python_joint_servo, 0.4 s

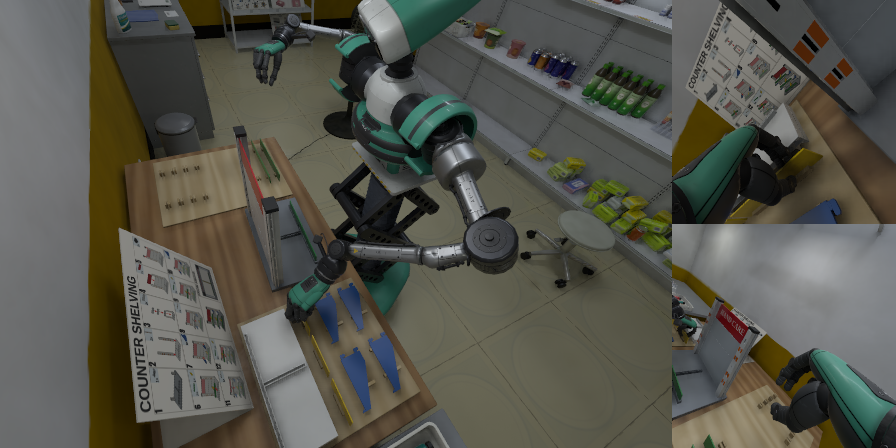R joints 103 138 -85 135 144 -53 -47, 304 -353 1094, 34 39 -85, 75 43 50, 24, tips 15 28 124, 23 66 125, 6 66 125, -10 40 66, -21 39 60. L joints 71 77 -100 120 14 -56 73, 457 338 785, 9 26 -96, -100 -2 -10, 14, tips 15 -32 124, 24 -60 126, 6 -62 125, -10 -40 66, -22 -39 60. Torso joints 248. Base. Camera 602 677 1582, -35 -56 -75, -89 44 9
right.servo_j([1.805, 2.411, -1.478, 2.348, 2.521, -0.920, -0.814])
right.gripper.move(0.024)
right.move_thumb(0.015, 0.028, 0.124)
right.move_index(0.023, 0.066, 0.125)
right.move_middle(0.006, 0.066, 0.125)
right.move_ring(-0.010, 0.040, 0.066)
right.move_little(-0.021, 0.039, 0.060)
left.servo_j([1.243, 1.351, -1.738, 2.096, 0.251, -0.974, 1.276])
left.gripper.move(0.014)
left.move_thumb(0.015, -0.032, 0.124)
left.move_index(0.024, -0.060, 0.126)
left.move_middle(0.006, -0.062, 0.125)
left.move_ring(-0.010, -0.040, 0.066)
left.move_little(-0.022, -0.039, 0.060)
torso.move(0.248)
base.move(0.000, 0.000, 0.000)

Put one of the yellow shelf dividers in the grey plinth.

right.move_little(-0.021, 0.039, 0.059)
left.gripper.move(0.000)
left.move_thumb(0.015, -0.038, 0.124)
left.move_index(0.024, -0.051, 0.125)
left.move_middle(0.006, -0.054, 0.125)
left.move_ring(-0.010, -0.040, 0.065)
left.move_little(-0.021, -0.039, 0.060)
